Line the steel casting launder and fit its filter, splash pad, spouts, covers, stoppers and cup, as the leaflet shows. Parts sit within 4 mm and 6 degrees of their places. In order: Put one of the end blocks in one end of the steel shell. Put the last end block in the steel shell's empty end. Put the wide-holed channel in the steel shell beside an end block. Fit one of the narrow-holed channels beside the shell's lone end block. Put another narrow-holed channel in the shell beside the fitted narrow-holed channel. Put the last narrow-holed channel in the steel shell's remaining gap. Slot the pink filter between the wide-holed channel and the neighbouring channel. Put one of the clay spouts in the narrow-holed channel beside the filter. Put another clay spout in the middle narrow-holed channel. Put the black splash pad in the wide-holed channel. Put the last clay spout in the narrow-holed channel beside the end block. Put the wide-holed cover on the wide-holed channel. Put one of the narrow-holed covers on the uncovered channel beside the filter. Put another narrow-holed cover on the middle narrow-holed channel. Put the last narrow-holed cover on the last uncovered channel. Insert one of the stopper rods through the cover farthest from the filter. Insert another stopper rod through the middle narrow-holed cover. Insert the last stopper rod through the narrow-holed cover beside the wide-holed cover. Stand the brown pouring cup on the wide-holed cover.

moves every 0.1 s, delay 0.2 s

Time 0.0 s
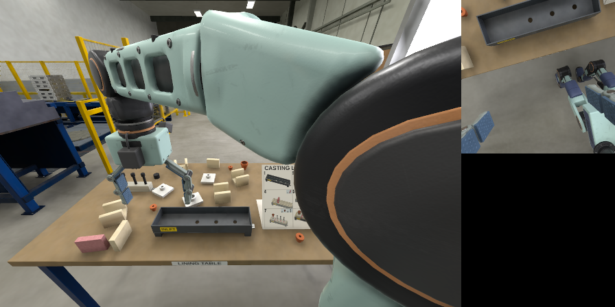C527 R456566321500600500600500502138e524504265

hold
B502502500
B507506500
B513511500
B520517501
B526522501
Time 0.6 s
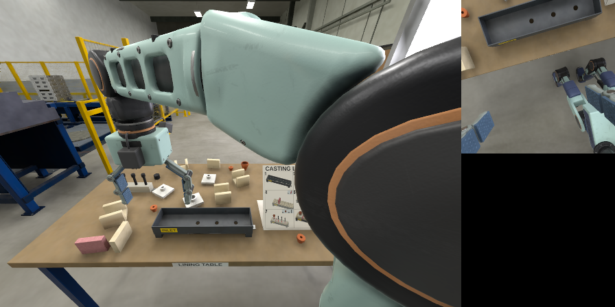C527 R456566321500600500600500502138e524504264

B532527501
B536530501
B539533501
B541535501
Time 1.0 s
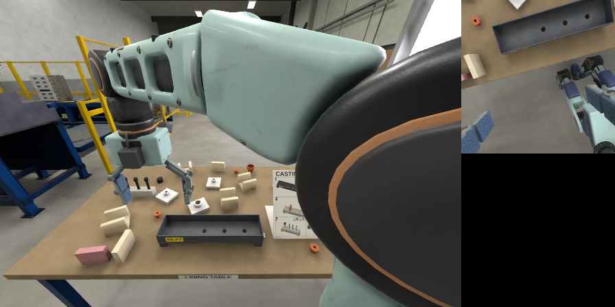C527 R456566321500600500600500502138e526504263

B543536501
B543536502
B542536502
B540534501
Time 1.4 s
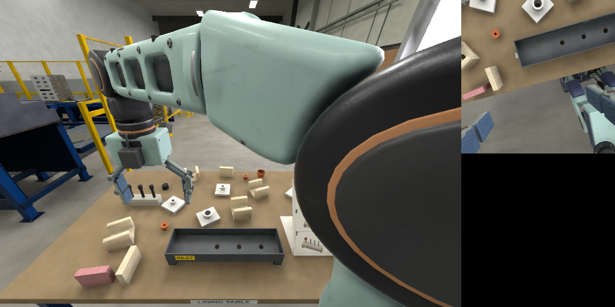C527 R456566321500600500600500502138e524504265

B537531501
B533528501
B528524501
B523519501
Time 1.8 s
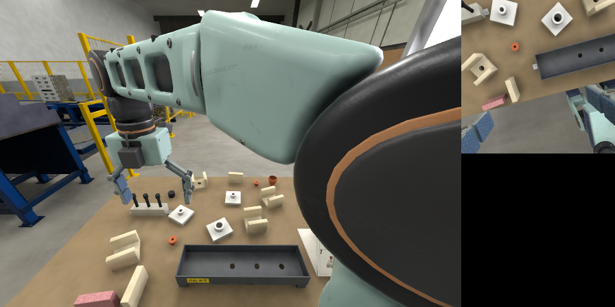C527 R456566321500600500600500502138e526504263

B517514500
B509508500
hold
hold
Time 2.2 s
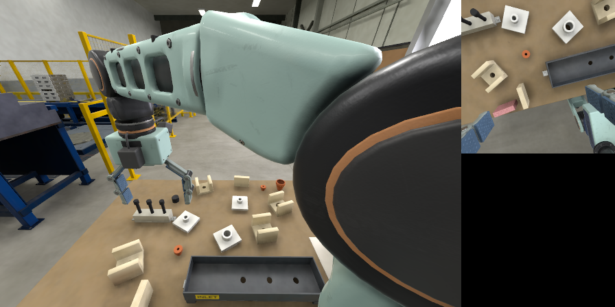C527 R456567321501600500600499501138e525504264

hold
hold
hold
R495509495500500500460
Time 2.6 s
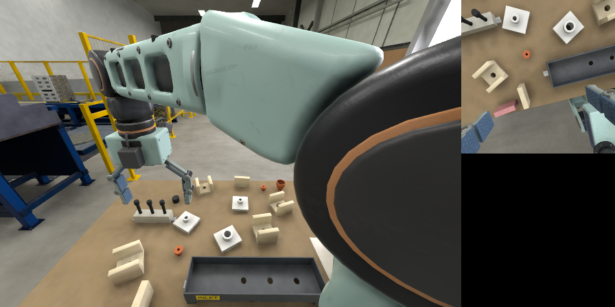C527 R456566321500600500600500502138e524504265

R490520490500500500460
R484534486500500500460
R482543484500500500460
R481549482500500500460
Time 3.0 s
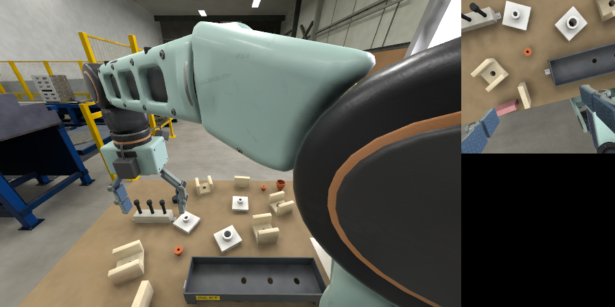C527 R453572318500600500600500501119e524504265

R482549482500499501460
R482549483500499501460
R482549483500500501467
R482550483
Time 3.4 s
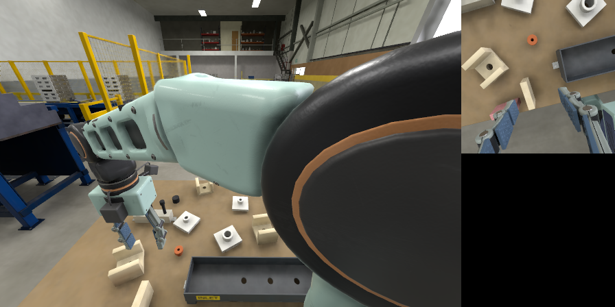C527 R446594310501600500600499502061e520505266

R482550484
R484549485
R485546486
R489534490
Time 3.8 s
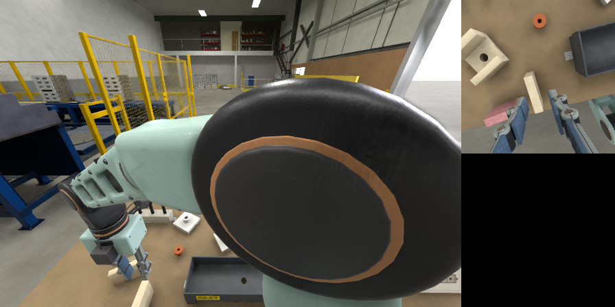C527 R438615303500600500600500502036e511507269

R494524494
R498511498
hold
hold
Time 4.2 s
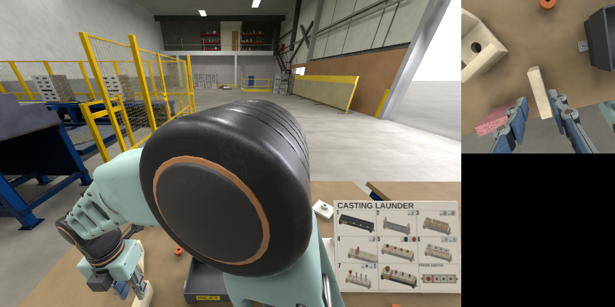C527 R434629299500600500600500502036e503511272

R500500500
hold
R501504499500499500500
R502510498
R502516498500499500500
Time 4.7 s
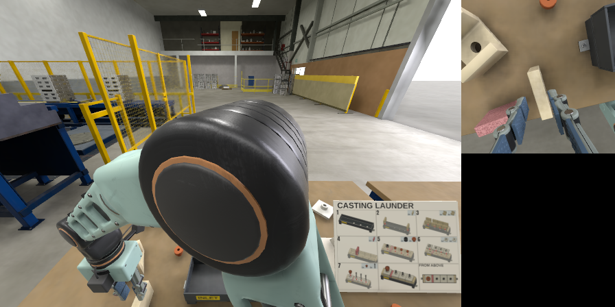C527 R434629299500600500600500502036e503511273

R501520499
R501520500500499500500
R501516500
R500509500
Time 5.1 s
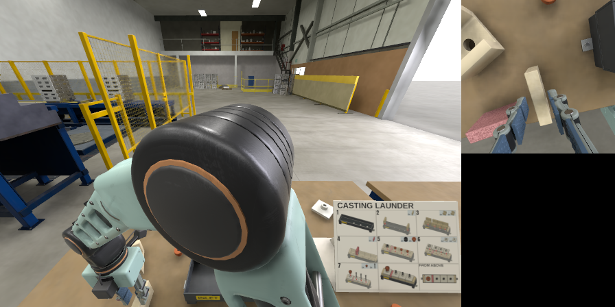C527 R435636298500600500600500504036e500512274

hold
R500501500
R500500500500500500476
hold
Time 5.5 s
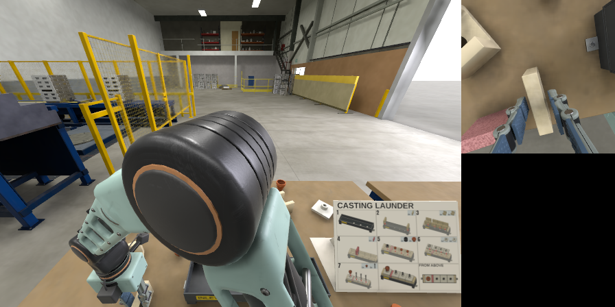C527 R435640298500600500600500504036e498513275

hold
hold
hold
hold
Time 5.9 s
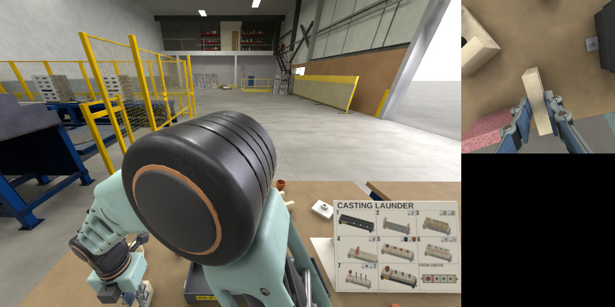C527 R435640298500600500600500504021e498513275

hold
hold
R501488501
R503474504
R510463512
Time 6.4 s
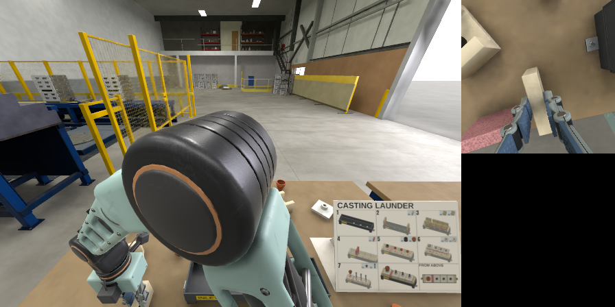C527 R435640298500600500600500504021e498513275

R518459522
R526465530
R532474535
R538482536
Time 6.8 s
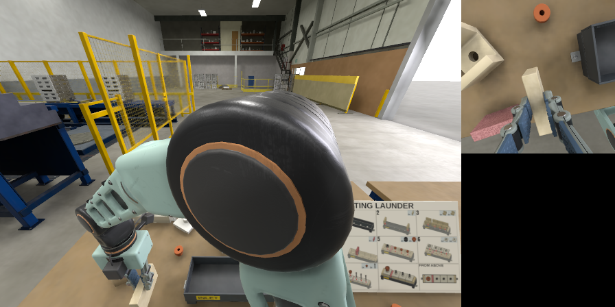C527 R440624305499600500600501504021e507509273

R541487535
R544491534501501499500
R545494532
R547495529
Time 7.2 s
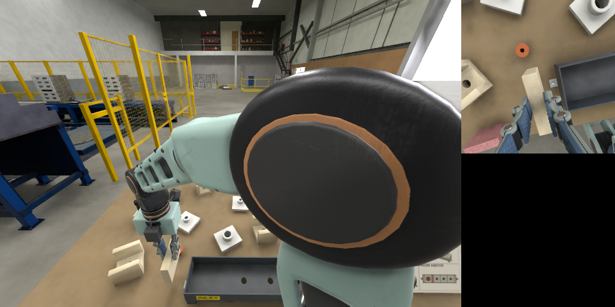C527 R457617320500600499600500504021e517506272

R549495525
R551494522500501500500
R552495519
R553495515
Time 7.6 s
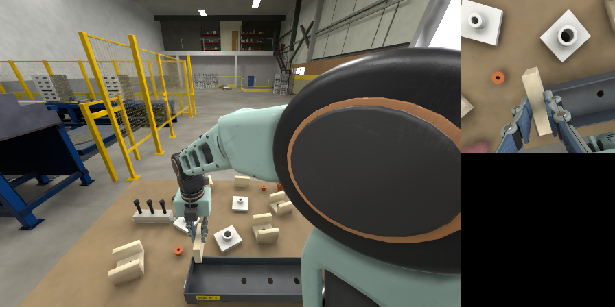C527 R477615333500600500600500503021e524505270

R554495512
R555494508
R555494505
R555494500
